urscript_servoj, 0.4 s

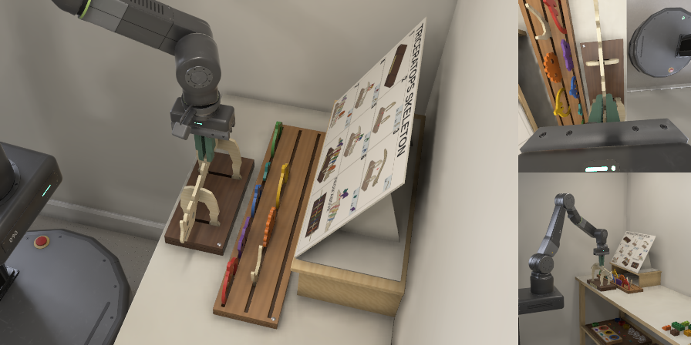R joints -25 34 88 -1 58 112, 525 143 168, 1 -1 -100, -100 -7 -1, 5. Torso joints 419. Camera 880 -601 1072, -20 62 -76, 95 32 0
servoj([-0.4396, 0.5963, 1.5300, -0.0170, 1.0126, 1.9504])
rq_move(243)
set_torso([0.419])

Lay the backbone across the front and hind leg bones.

servoj([-0.4495, 0.6177, 1.5323, -0.0385, 1.0055, 1.9713])
rq_move(255)
